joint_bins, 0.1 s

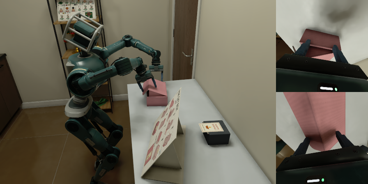R joints 117 17 -111 107 -89 70 2, 451 -20 115, 35 -1 -94, 94 -4 35, 89. L joints 108 42 -115 89 -56 63 -55, 510 154 83, -1 -41 -91, 100 -1 0, 75. Torso joints 351. Base. Camera 457 -1341 826, -6 87 -49, 100 4 -5

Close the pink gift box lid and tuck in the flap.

129 127 126 124 131 127 124 205 128 128 128 128 128 128 128 175 128 128 128 128
